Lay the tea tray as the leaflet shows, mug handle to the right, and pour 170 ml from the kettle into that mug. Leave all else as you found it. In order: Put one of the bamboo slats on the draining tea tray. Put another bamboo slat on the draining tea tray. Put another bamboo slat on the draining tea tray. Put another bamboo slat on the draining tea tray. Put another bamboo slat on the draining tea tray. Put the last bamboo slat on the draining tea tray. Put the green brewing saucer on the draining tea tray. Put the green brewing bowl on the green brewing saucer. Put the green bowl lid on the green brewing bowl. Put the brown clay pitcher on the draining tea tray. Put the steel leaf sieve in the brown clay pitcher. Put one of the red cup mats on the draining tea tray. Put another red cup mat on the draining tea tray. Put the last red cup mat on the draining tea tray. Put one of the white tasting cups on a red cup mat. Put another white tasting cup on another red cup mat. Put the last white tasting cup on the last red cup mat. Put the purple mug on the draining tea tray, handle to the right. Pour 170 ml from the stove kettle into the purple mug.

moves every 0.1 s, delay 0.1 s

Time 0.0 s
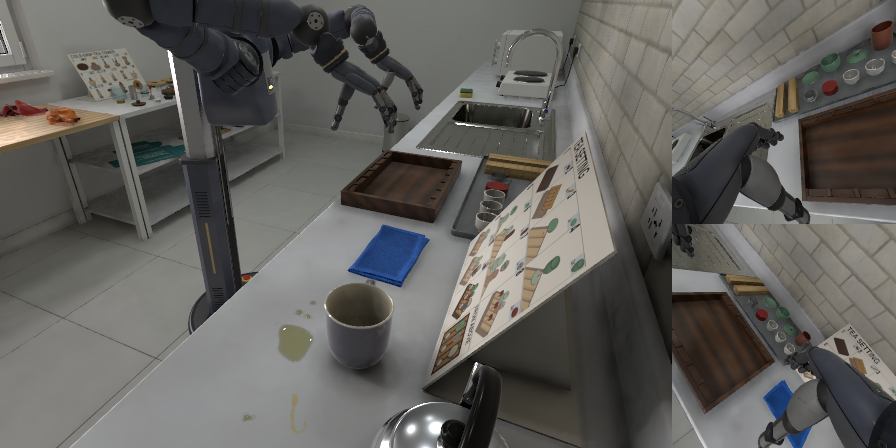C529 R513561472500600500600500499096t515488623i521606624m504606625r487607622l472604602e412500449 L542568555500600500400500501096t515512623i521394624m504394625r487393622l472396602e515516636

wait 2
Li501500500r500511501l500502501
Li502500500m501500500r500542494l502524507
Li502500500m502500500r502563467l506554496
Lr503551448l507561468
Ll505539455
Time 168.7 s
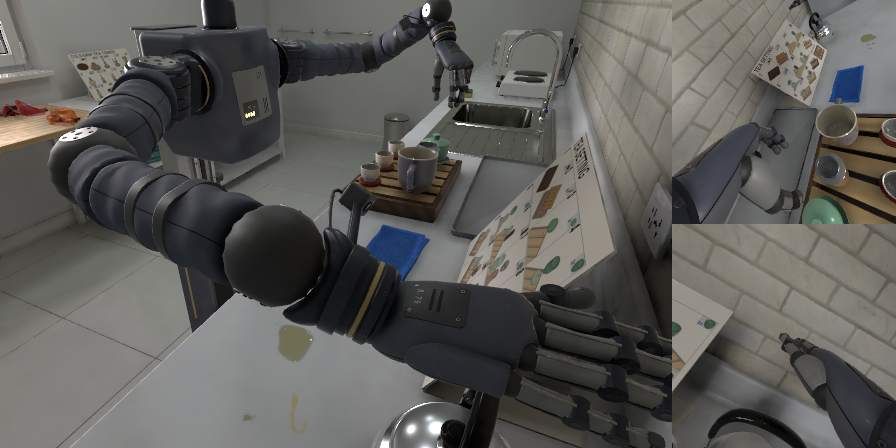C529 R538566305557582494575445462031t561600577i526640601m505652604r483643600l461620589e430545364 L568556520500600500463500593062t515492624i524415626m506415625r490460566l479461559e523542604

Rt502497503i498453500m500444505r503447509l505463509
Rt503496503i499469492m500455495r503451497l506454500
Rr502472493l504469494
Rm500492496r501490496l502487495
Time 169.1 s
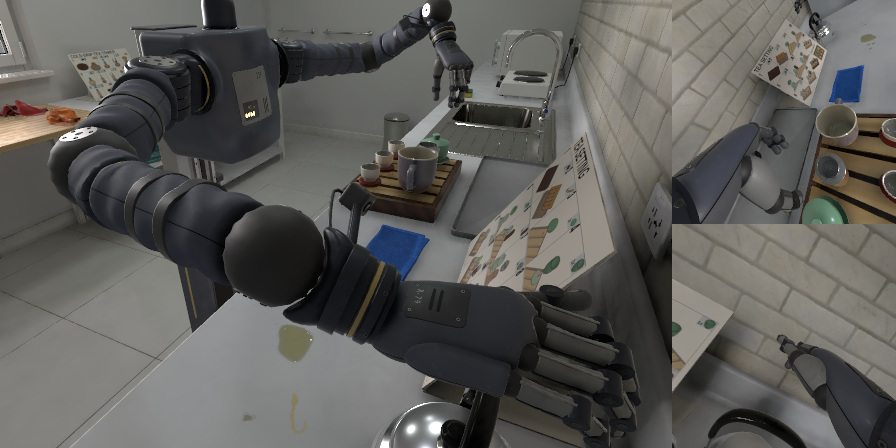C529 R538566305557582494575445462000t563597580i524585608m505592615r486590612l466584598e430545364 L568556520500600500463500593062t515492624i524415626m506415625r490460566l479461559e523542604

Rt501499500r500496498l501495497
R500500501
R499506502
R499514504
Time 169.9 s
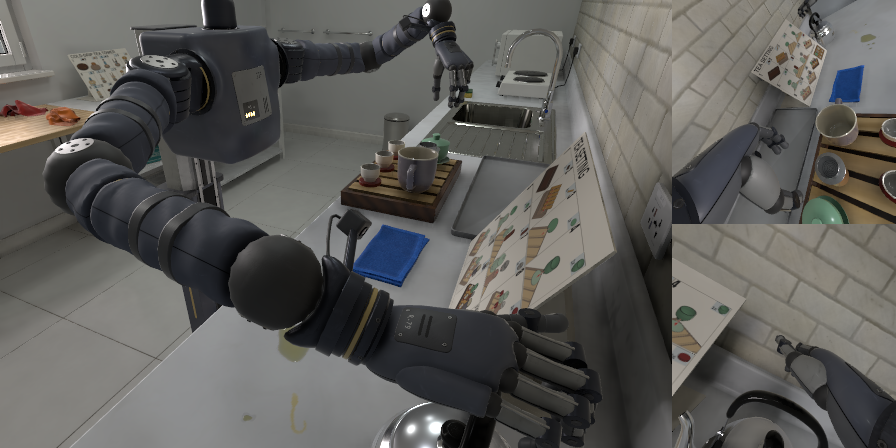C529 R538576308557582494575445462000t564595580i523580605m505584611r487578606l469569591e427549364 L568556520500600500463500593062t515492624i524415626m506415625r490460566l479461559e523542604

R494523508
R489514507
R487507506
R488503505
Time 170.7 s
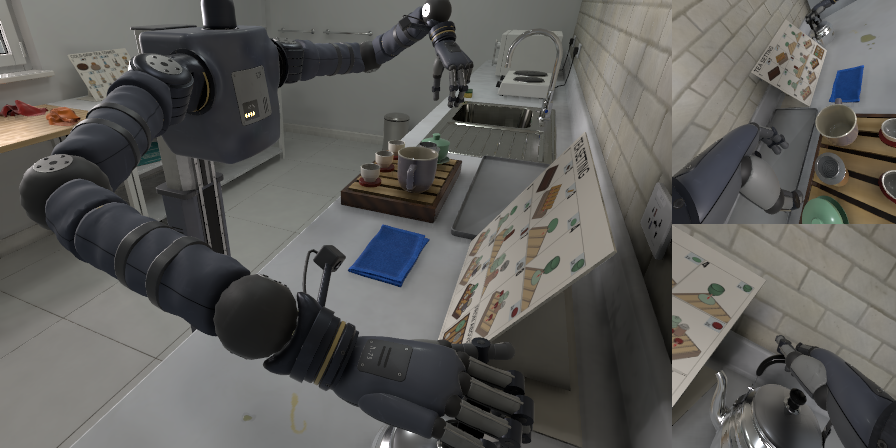C529 R532587312557582494575445463000t564595580i523580605m505584611r487578606l468569591e419553364 L568556520500600500463500593062t515492624i524415626m506415625r490460566l479461559e523542604

Ri499487493m500486492r501486492
Ri499488492m500486492r501487492
Ri500490491m500488490r500489490
R500500500i500491491m500489490r500501501
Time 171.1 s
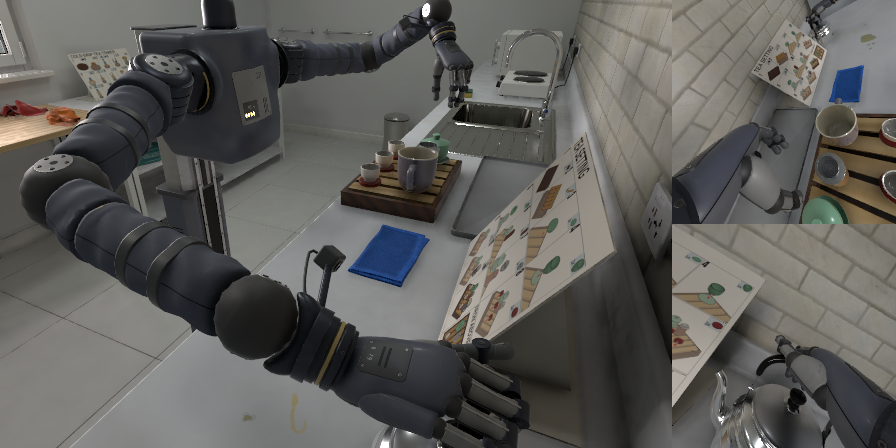C529 R532587312557582494575445463000t564595580i522568598m505571603r488565598l468569591e419553364 L568556520500600500463500593062t515492624i524415626m506415625r490460566l479461559e523542604

Ri500492490m500491489
R500501500i500501502m500493489
Ri500499499m500499499r500498498l500495496
Rt498501499i500498498m500499498
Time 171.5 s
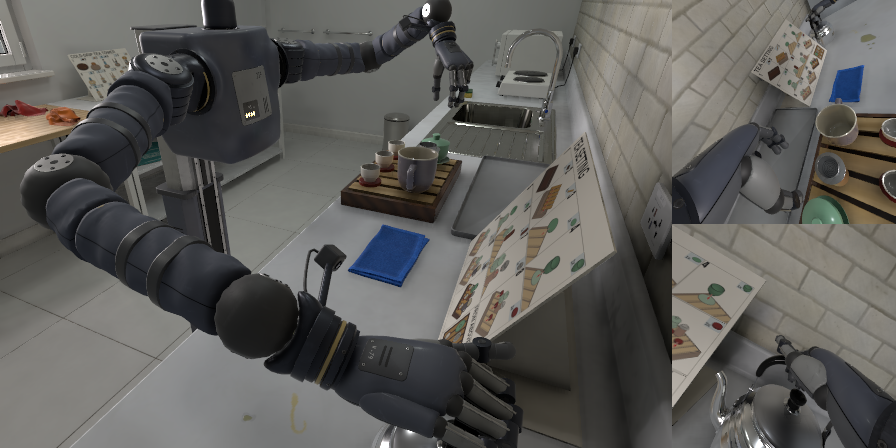C529 R532587312557582494575445463000t564595580i522559588m505558590r488566599l469569591e419553364 L568556520500600500463500593062t515492624i524415626m506415625r490460566l479461559e523542604

Rt496502499i500498497m500498497r500496497l501495496
Rt495503499i500498497m500498497r500496496l501496498
Rt494503499i500498496m500498496r500496496l501496498
Ri500497496m500498496r500496496l500496497
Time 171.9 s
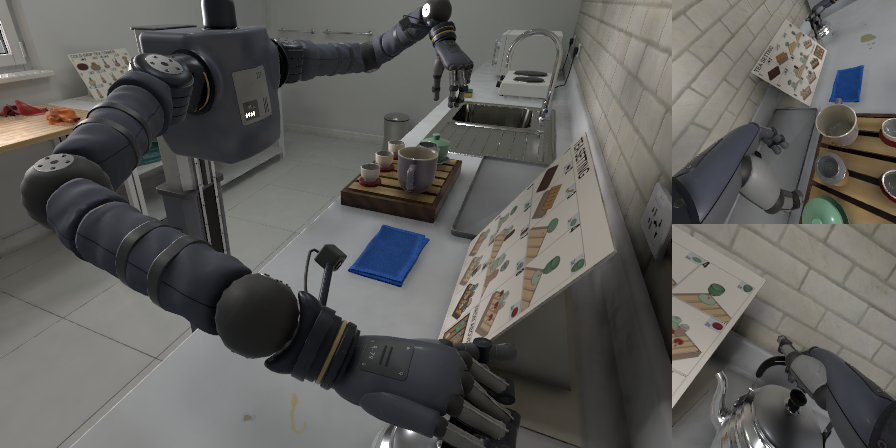C529 R532587312557582494575445463000t561597579i522558587m505557587r487561595l469562586e419553364 L568556520500600500463500593062t515492624i524415626m506415625r490460566l479461559e523542604

R500500500t496501499i500497496m500498496r500496496l500496497
Ri500498496m500498495r500496495l500496497
R500500500i500498496m500498496r501496495l501497497
Rt499501500i500498496m500498496l501498498
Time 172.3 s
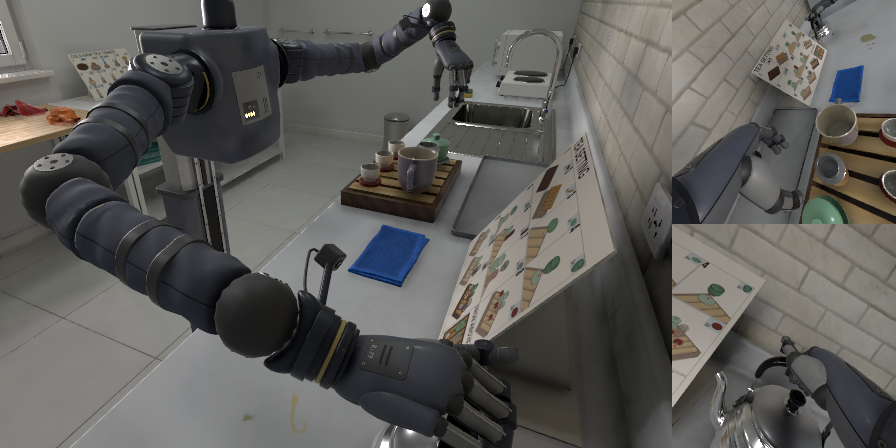C529 R532587312557582494575445463000t555599578i522554581m505555582r487556589l469557583e419553364 L568556520500600500463500593062t515492624i524415626m506415625r490460566l479461559e523542604

Ri500498496m500499496r500497496l500498498
Ri500498496m500499496r500498496
Ri500499496m500499496r500498496l500498498
Ri500499496m500499496r500498496
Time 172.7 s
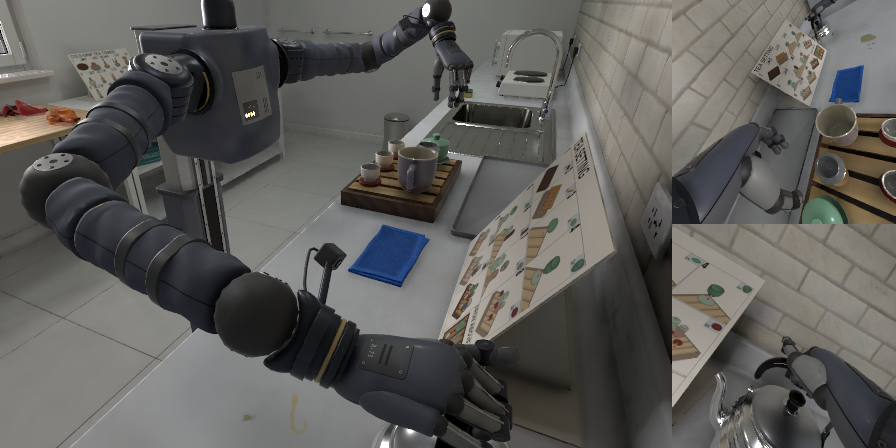C529 R532587312557582494575445463000t554600578i522552577m505553577r488552584l470555580e419553364 L568556520500600500463500593062t515492624i524415626m506415625r490460566l479461559e523542604

Ri500499496m500499496r500498496
Ri500499496m500500496r500498496l500499498
Ri500499496m500500496r500498496
Ri500499496m500500496r500499496l500499498
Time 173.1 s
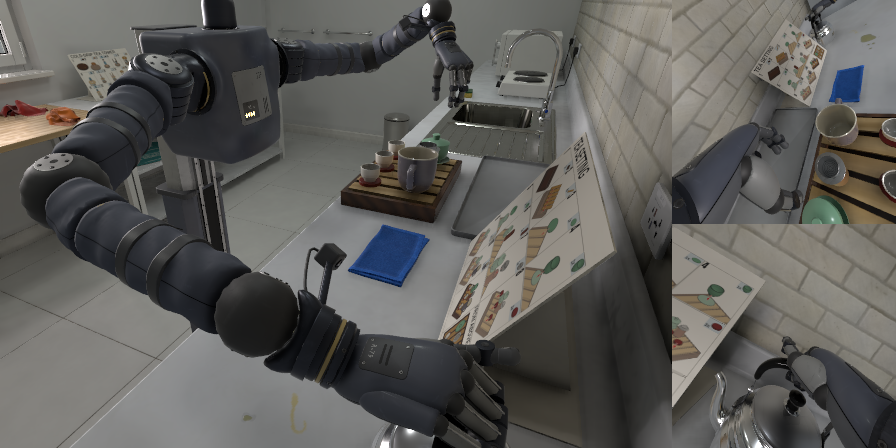C529 R532587312557582494575445463000t554600578i522551573m505552572r488550579l470553578e419553364 L568556520500600500463500593062t515492624i524415626m506415625r490460566l479461559e523542604

Rm500500496r500499496l500499498
Ri500500496m500500496r500499496
Ri500500496m500500496r500499496l500499498
Rm500500496r500499496
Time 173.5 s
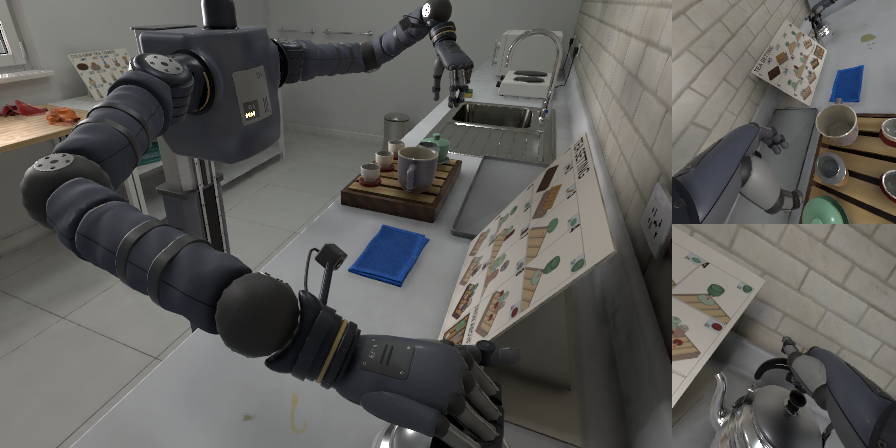C529 R532587312557582494575445463000t554600578i522549571m505551568r488549574l470552576e419553364 L568556520500600500463500593062t515492624i524415626m506415625r490460566l479461559e523542604

Ri500500496r500499497l500499498
Rm500500496r500500497
R499499500i501500496r500500497l500499498
R501496499m500500496r500500497
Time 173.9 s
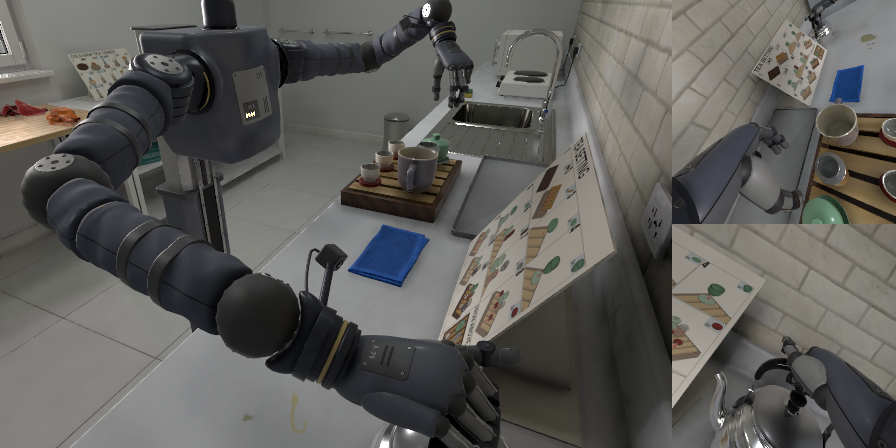C529 R532587312557582494575445463000t554600578i522548569m505549566r488548569l470551574e419553364 L568556520500600500463500593062t515492624i524415626m506415625r490460566l479461559e523542604

R503491497i500500496r500500497l501499498e504493499
R507481496m500501496r500500497
R510472495i500500496m500501496r500500497l500499498
R508466500500499500500r500500497
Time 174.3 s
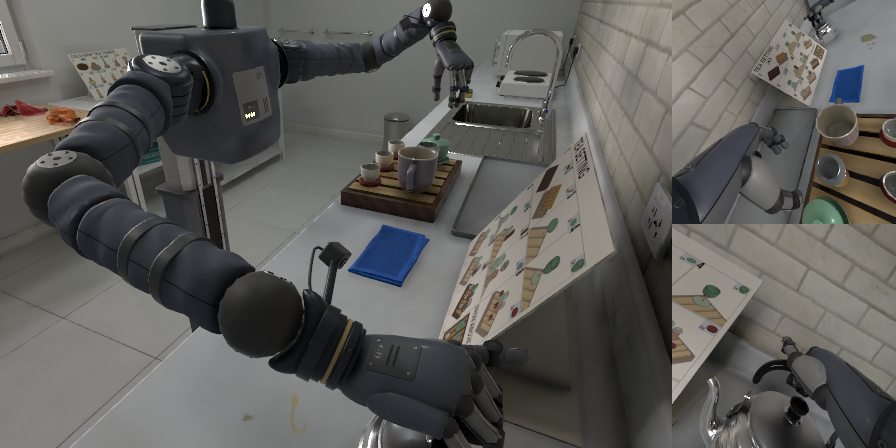C529 R534584311557582494575445462000t554600578i522546566m505548563r488548566l471550572e421551364 L568556520500600500463500593062t515492624i524415626m506415625r490460566l479461559e523542604

R502466508500498501500i500500496m500501496r499500497l500499498
R488475522501495501500r499500497
R474487537501491502500i500501496m500501496r500500497l500499498
R468494545501490502500i501501496
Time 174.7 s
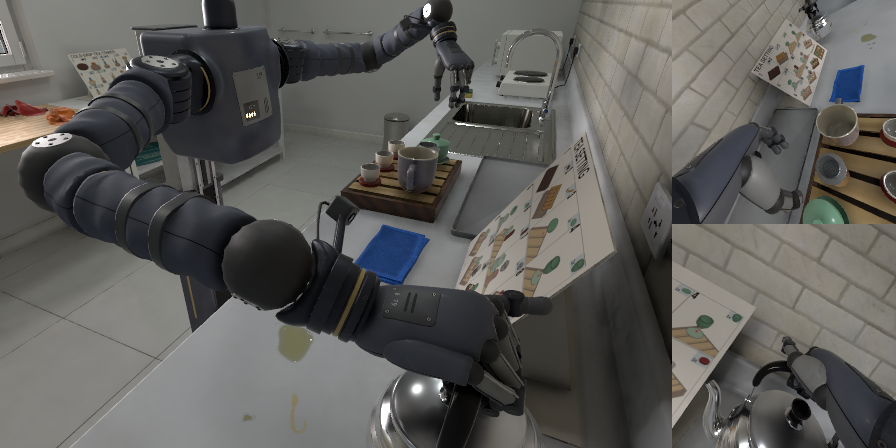C529 R535572315557582497576445465000t554600578i522544564m505546561r487548562l471549569e419546363 L568556520500600500463500593062t515492624i524415626m506415625r490460566l479461559e523542604

R469494547502489502500m500501496r500501497l500499498
R476493551502489502500i500501497r500501497
R483493554502489502500i500501497m500501497l500499498
R492493556501491502500t503498500m500501497r500501497
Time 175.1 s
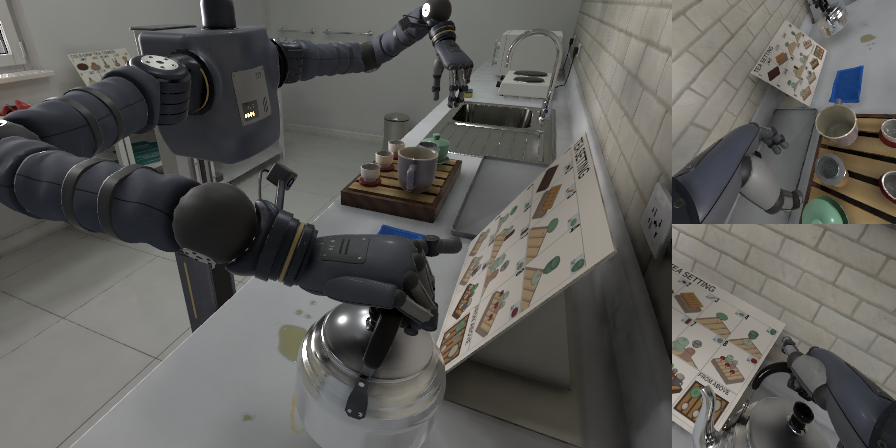C529 R522571335555583507582448476000t554600578i523543561m505545558r488547560l471548567e401542365 L568556520500600500463500593062t515492624i524415626m506415625r490460566l479461559e523542604

R499493558500494502500t506497501i500501497m500502496l500500498
R507492559500496501500t508496501i500501496r500501497l500500498
R514491558t508497502m501502496
R520490557500498501500t505498501r500501497l500500498
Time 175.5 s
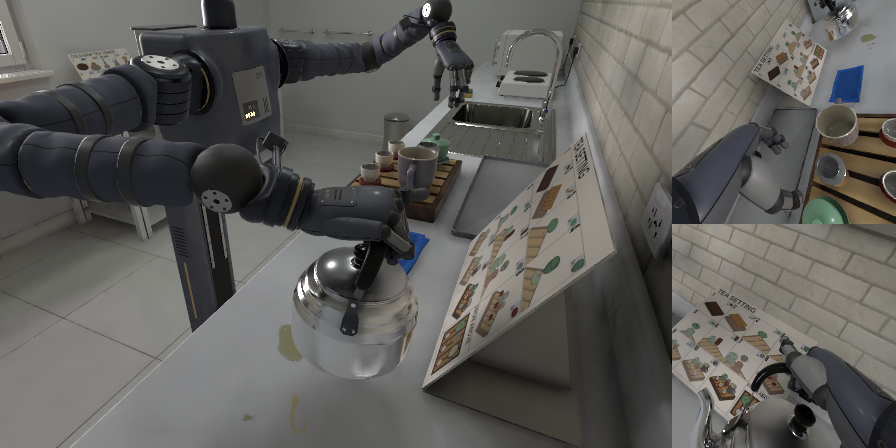C529 R521569360553584513584449484000t559598579i522542559m505544556r488546558l471548565e396540366 L568556520500600500463500593062t515492624i524415626m506415625r490460566l479461559e523542604

R523491555499497501500e525501493
R524491555499497501500m500502497r499501497
R523491555499497501500l500500498
R522492556499498501500r500501497
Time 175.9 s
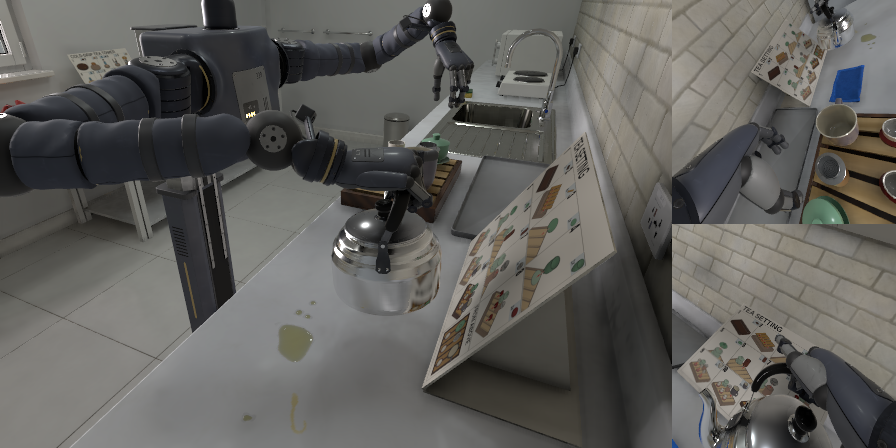C529 R530565384553584514585449488000t565596580i522542559m505544555r488545557l471548563e405541364 L568556520500600500463500593062t515492624i524415626m506415625r490460566l479461559e523542604

R522491555499498501500
R522491555499497501500r500501497l500500498
R523492555
R522492556499498501500e554506508
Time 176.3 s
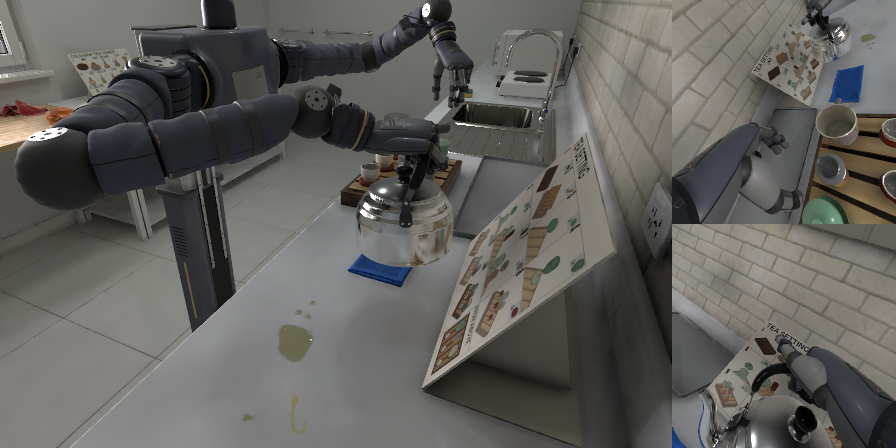C529 R540562409552584516586449491000t565596580i522542558m505543555r488545555l470548561e424545363 L568556520500600500463500593062t515492624i524415626m506415625r490460566l479461559e523542604

R522491555499497501500r500501497l500500499e556501513
R522490555498497501500e556501517
R522491555498498501500l500500499e556501522
R522492555499498500500r500501497l500500499e553497525
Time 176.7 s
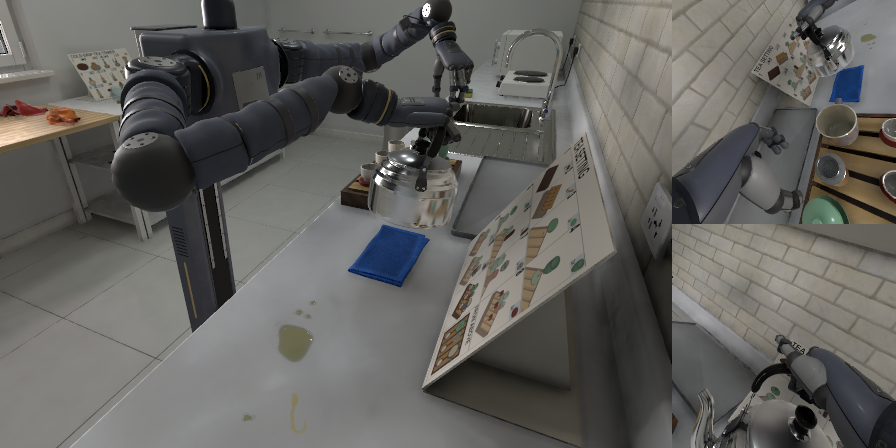C529 R550559433551585517586449495000t565596580i522542558m505543554r488544554l470548560e448548369 L568556520500600500463500593062t515492624i524415626m506415625r490460566l479461559e524542604

R521492553499497501500e549496528
R514493541495498501500l500500499e538492524
R507494526492499501500e526489518
R502496513491500501500r500501497l500500499e517489513
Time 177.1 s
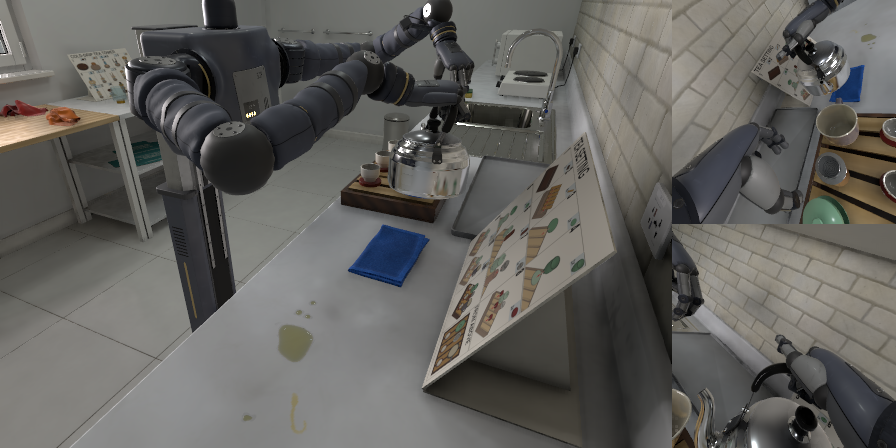C529 R558557455550585516586450500000t565596580i522542558m505543554r488544553l471548559e469546381 L568556520500600500463500593062t515492624i524415626m506415625r490460566l479461559e523542604

R500496507492500501500e510491507
R500498503493500501500l500500499e506491504
R499498502494500501500
R499497502l500500499
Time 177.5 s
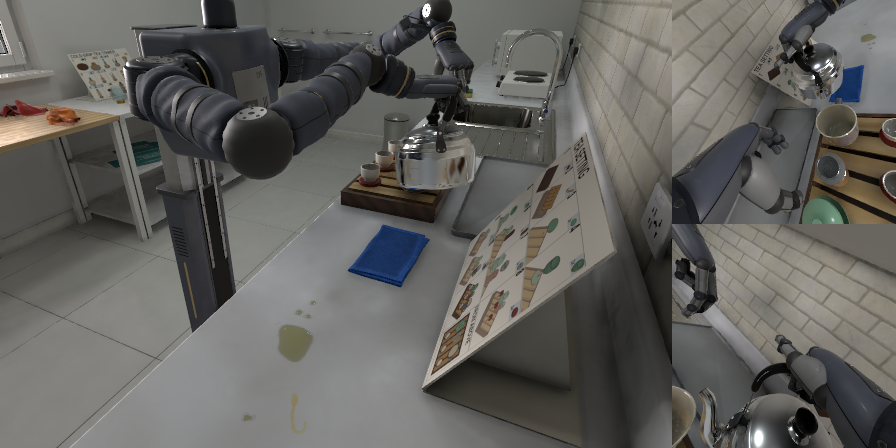C529 R559556459550587506587450505000t565596580i522541558m505543554r488544553l471547559e474543385 L568556520500600500463500593062t515492624i524415626m506415625r490460566l479461559e523541604

hold
Rl500500499
hold
hold
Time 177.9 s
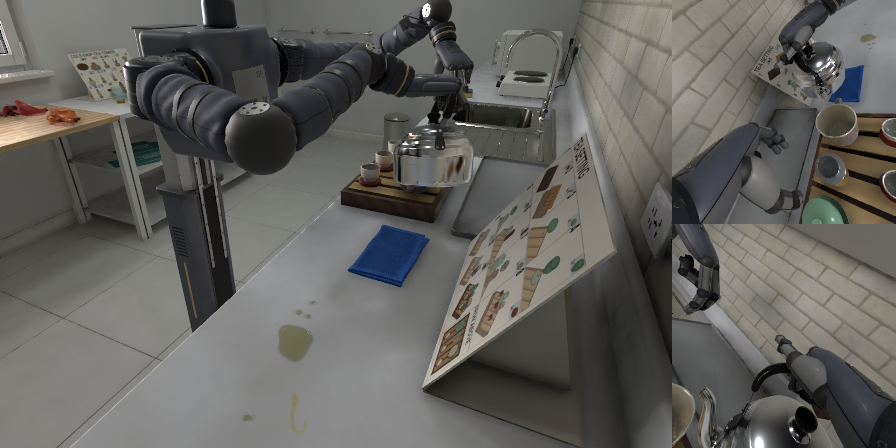C529 R559556459550587504586450506000t565596580i522541558m505543554r488543553l471547558e475542386 L568556520500600500463500593062t515492624i524415626m506415625r490460566l479461559e523541604

R496495503497501502500l500500499
R494492506493503502500
R495494508489502501500
R498499510486501502500l500500499
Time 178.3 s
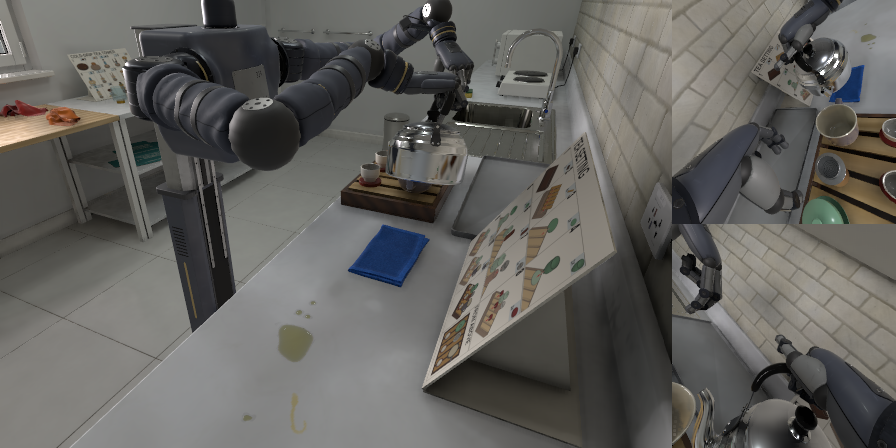C529 R558555460549587499587451507000t565596579i522541558m505543554r488543553l471547558e477540387 L568556520500600500463500593062t515492624i524415626m506415625r490460566l479461559e523541604

R500501511484500502500
R500502512483500502500
R500502513483500502500l500500499e516484521
R500501514483500502500r499501497e515484521
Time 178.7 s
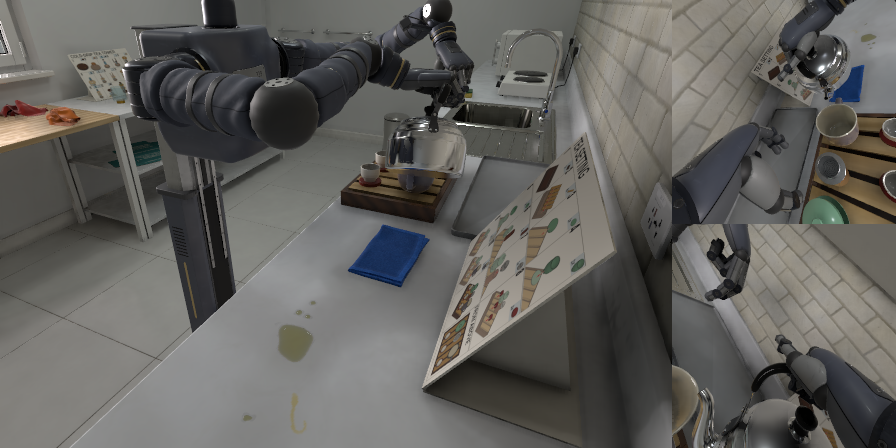C529 R558556463548585480587455517000t565596579i522542558m505543554r488543553l471546558e483535394 L568556520500600500463500593062t515492624i524415626m506415625r490460566l479461559e523541604

R500499513484500503500e513483520
R500497511485500503500e511483519
R499496509487500502500l500500498e509487517
R499496507489500501500e507489515
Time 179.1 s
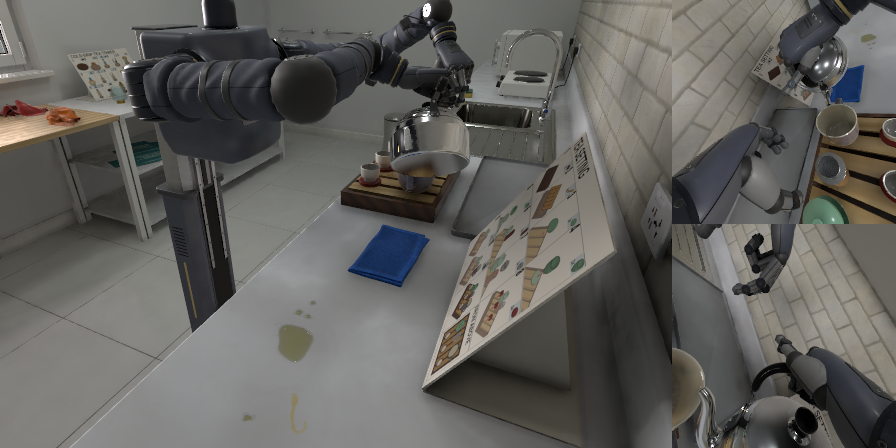C529 R559556468547579461588461527000t565596579i522542558m505543554r487543552l471546557e488528403 L568556520500600500463500593062t515492624i524415626m506415625r490460566l479461559e523541604

R499496504493500501500r500502497e504492509
Re501495503
hold
hold
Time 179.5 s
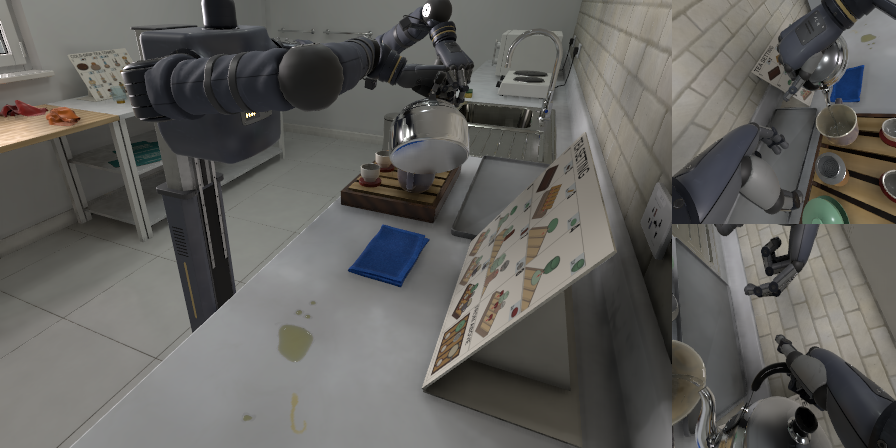C529 R559555470546575453588464530000t565596579i522542558m505543554r488543551l471546557e490526407 L568556520500600500463500593062t515492624i524415626m506415625r490460566l479461559e523542604

hold
hold
hold
hold
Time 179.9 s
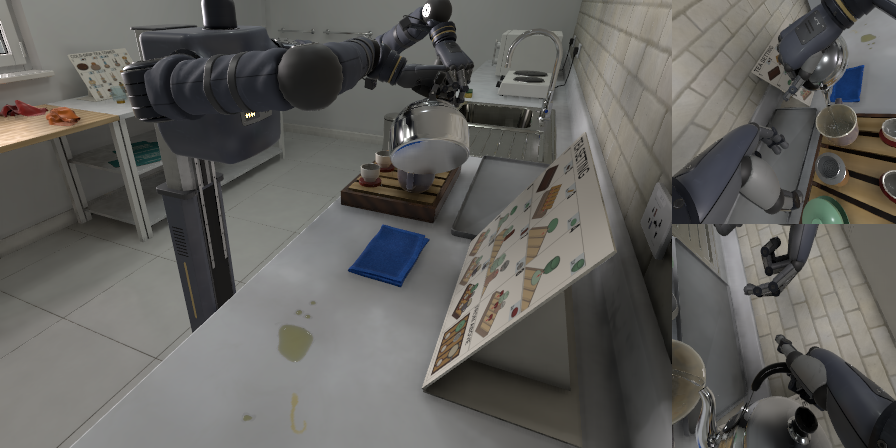C529 R559555470546575453588464530000t565596579i522542558m505543554r488543551l471546556e490526407 L568556520500600500463500593062t515492624i524415626m506415625r490460566l479461559e523542604

hold
R499499501
hold
hold
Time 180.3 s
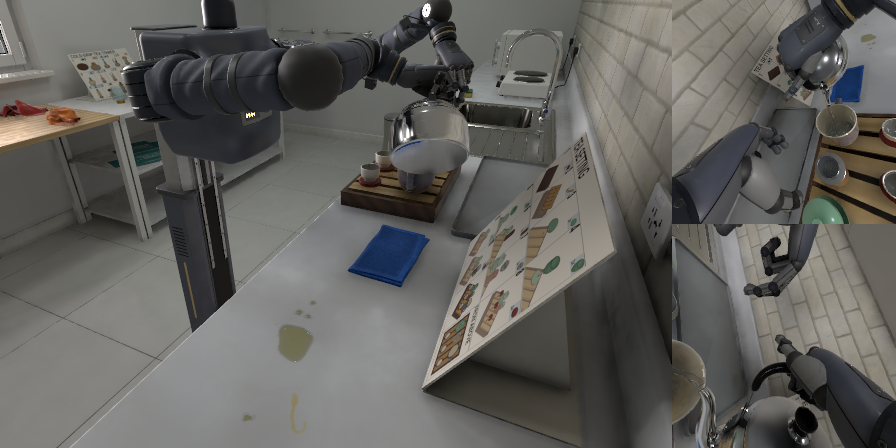C529 R559555470546575453588464530000t565596579i522542558m505543554r488543551l471546556e490526407 L568556520500600500463500593062t515492624i524415626m506415625r490460566l479461559e523542604

hold
hold
hold
hold
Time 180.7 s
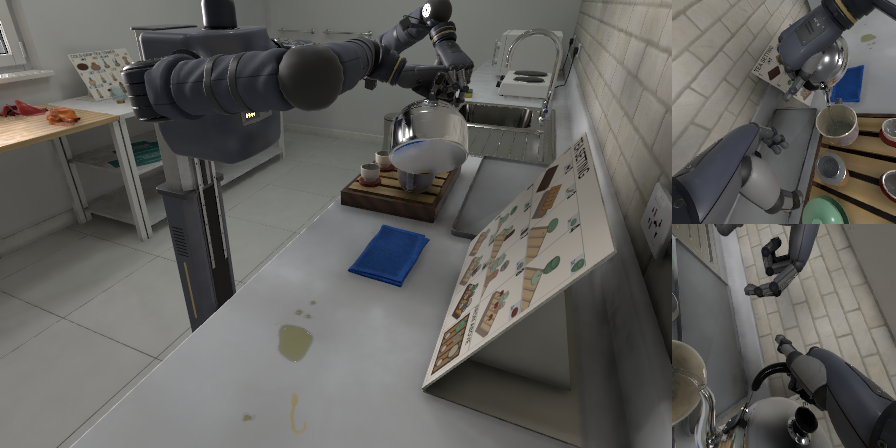C529 R559556470546575453588464530000t565596579i522542558m505543554r488543551l471546556e490526407 L568556520500600500463500593062t515492624i524415626m506415625r490460566l479461559e523542604

hold
hold
hold
hold
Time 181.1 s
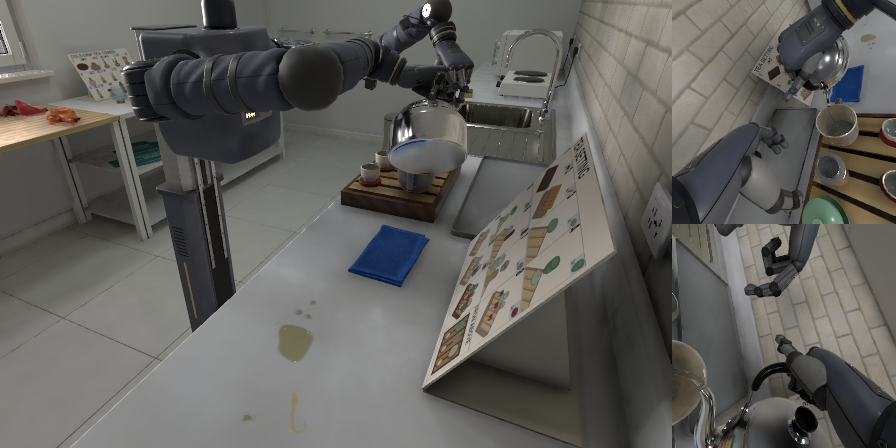C529 R559556470546575453588464530000t565596579i522542558m505543554r488543551l471546556e490526407 L568556520500600500463500593062t515492624i524415626m506415625r490460566l479461559e523542604

hold
hold
hold
hold
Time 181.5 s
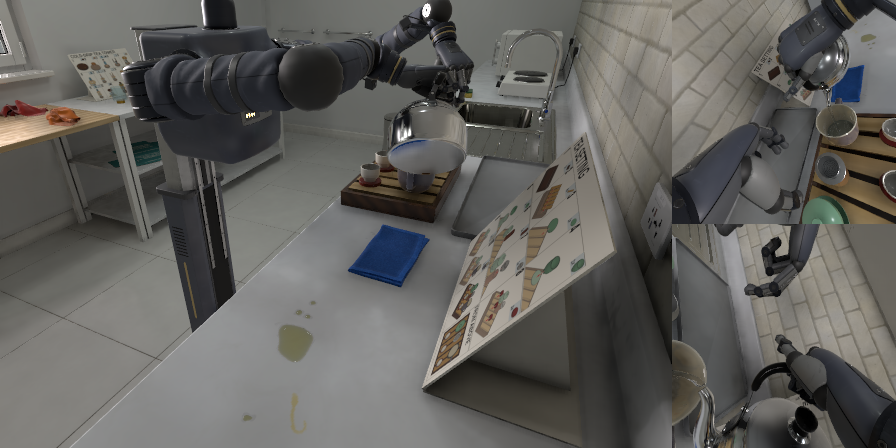C529 R559556470546575453588464530000t565596579i522542558m505543554r488543551l471546556e490526407 L568556520500600500463500593062t515492624i524415626m506415625r490460566l479461559e523542604

hold
hold
hold
hold
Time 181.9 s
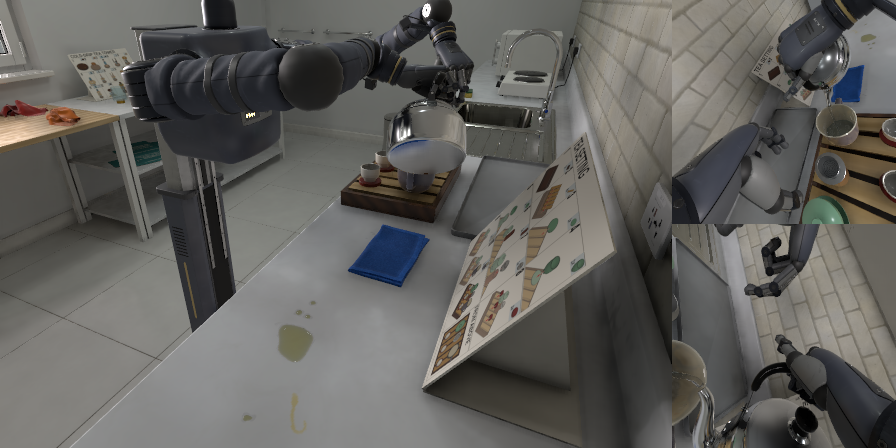C529 R559556470546575453588464530000t565596579i522542558m505543554r488543551l471546556e490526407 L568556520500600500463500593062t515492624i524415626m506415625r490460566l479461559e523542604

hold
hold
hold
hold
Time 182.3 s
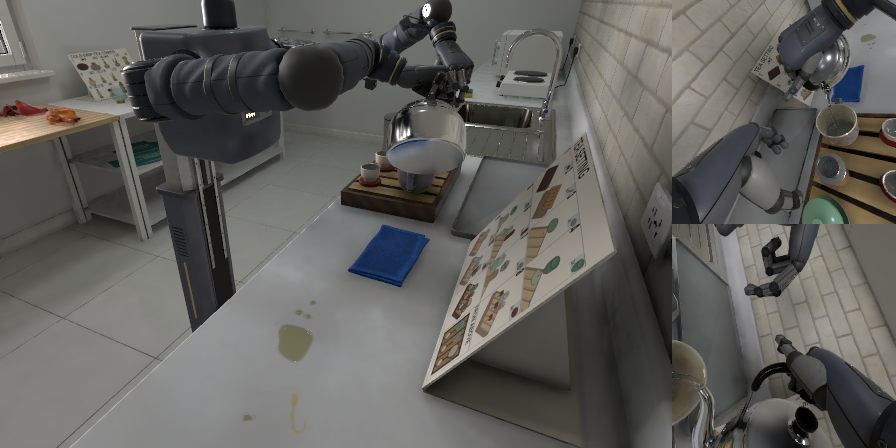C529 R559556470546575453588464530000t565596579i522542558m505543554r488543551l471546556e490526407 L568556520500600500463500593062t515492624i524415626m506415625r490460566l479461559e523542604

hold
hold
hold
hold
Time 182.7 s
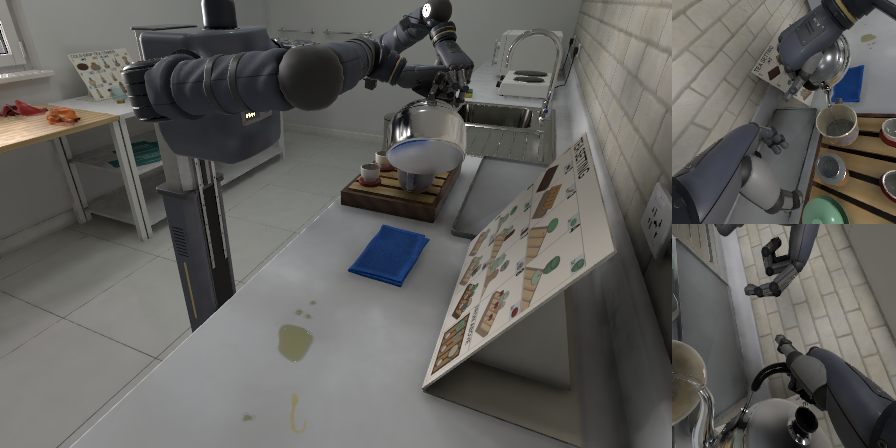C529 R559556470546575453588464530000t565596579i522542558m505543554r488543551l471546556e490526407 L568556520500600500463500593062t515492624i524415626m506415625r490460566l479461559e523542604

hold
hold
hold
hold
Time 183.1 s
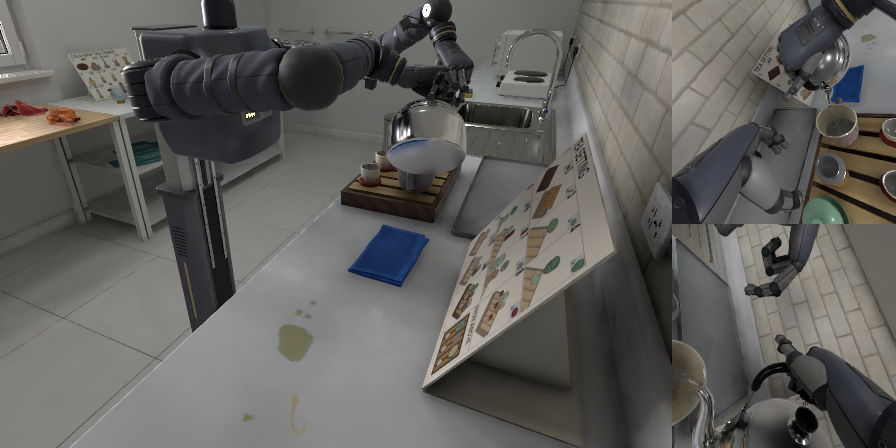C529 R559556470546575453588464530000t565596579i522542558m505543554r488543551l471546556e490526407 L568556520500600500463500593062t515492624i524415626m506415625r490460566l479461559e523542604

hold
hold
hold
hold
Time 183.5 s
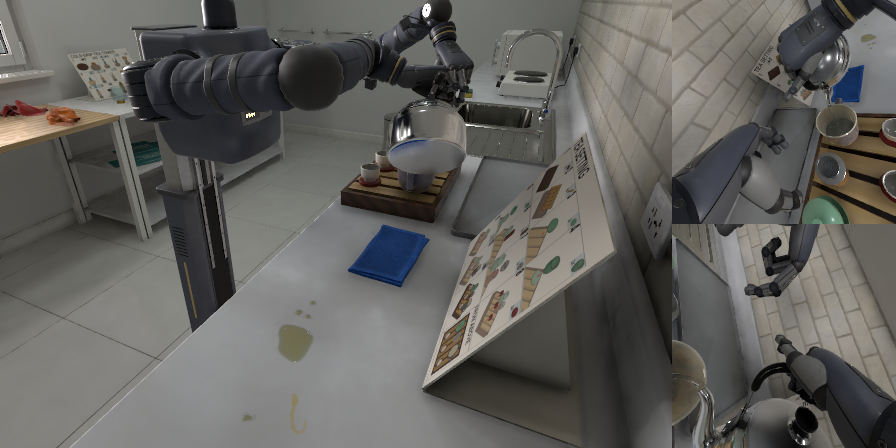C529 R559556470546575453588464530000t565596579i522542558m505543554r488543551l471546556e490526407 L568556520500600500463500593062t515492624i524415626m506415625r490460566l479461559e523542604

hold
hold
hold
hold
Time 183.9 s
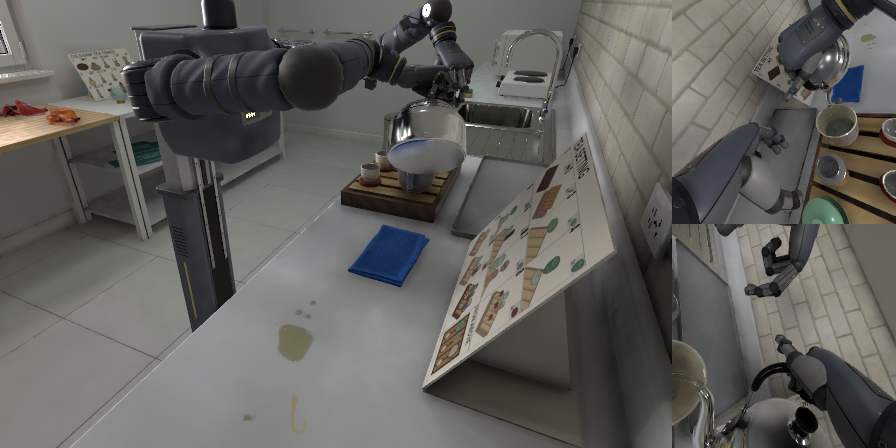C529 R559556470546575453588464530000t565596579i522542558m505543554r488543551l471546556e490526407 L568556520500600500463500593062t515492624i524415626m506415625r490460566l479461559e523542604

hold
hold
hold
hold
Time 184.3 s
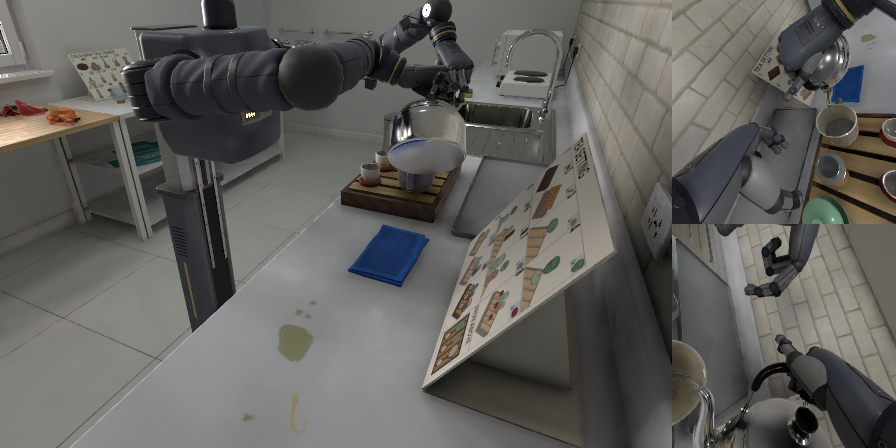C529 R559556470546575453588464530000t565596579i522542558m505543554r488543551l471546556e490526407 L568556520500600500463500593062t515492624i524415626m506415625r490460566l479461559e523542604

hold
hold
hold
hold
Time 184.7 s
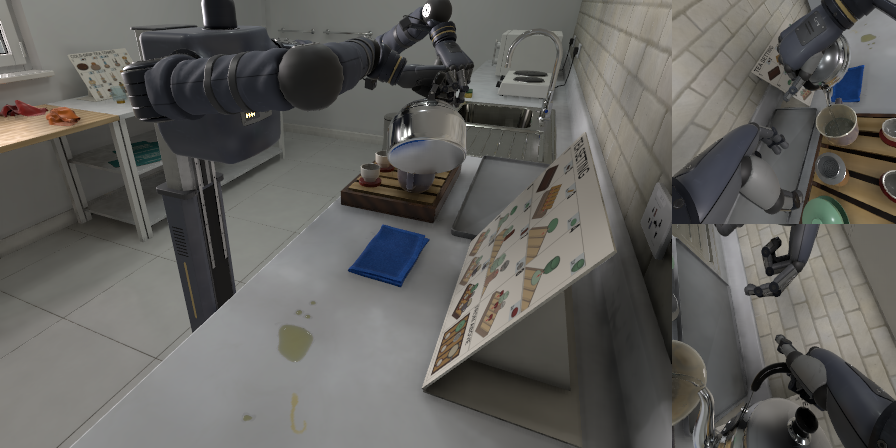C529 R559556470546575453588464530000t565596579i522542558m505543554r488543551l471546556e490526407 L568556520500600500463500593062t515492624i524415626m506415625r490460566l479461559e523542604

hold
hold
hold
hold
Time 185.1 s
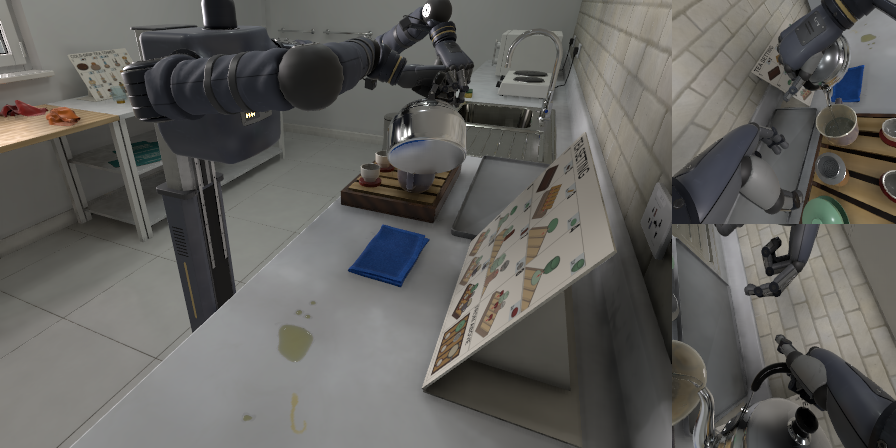C529 R559556470546575453588464530000t565596579i522542558m505543554r488543551l471546556e490526407 L568556520500600500463500593062t515492624i524415626m506415625r490460566l479461559e523542604

hold
hold
hold
hold
